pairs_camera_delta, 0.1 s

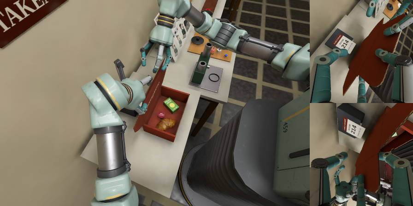R -2 -148 594, -25 87 42, 89 37 -25, 77, tips 0 -46 146, 41 25 146, -41 22 146. L -54 -36 531, 20 -10 97, 67 -71 -21, 77, tips 0 46 146, 40 -23 147, -42 -22 146. Base. Camera 1503, -2 -50 -86

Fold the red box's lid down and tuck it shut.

R: position x=+5 y=+7 z=+5 rotation rx=+3.1 ry=-7.9 rz=-1.2 grip=-1 thumb thumb_x=+0 thumb_y=+0 thumb_z=+0 index index_x=+0 index_y=-2 index_z=+0 middle middle_x=+0 middle_y=+1 middle_z=+0 | L: position x=+6 y=+4 z=+6 rotation rx=+1.7 ry=-3.0 rz=+7.5 grip=-1 thumb thumb_x=+0 thumb_y=+0 thumb_z=+0 index index_x=+0 index_y=+0 index_z=+0 middle middle_x=+2 middle_y=-2 middle_z=+1 | base forward=+0 left=+0 turn_left=+0.0
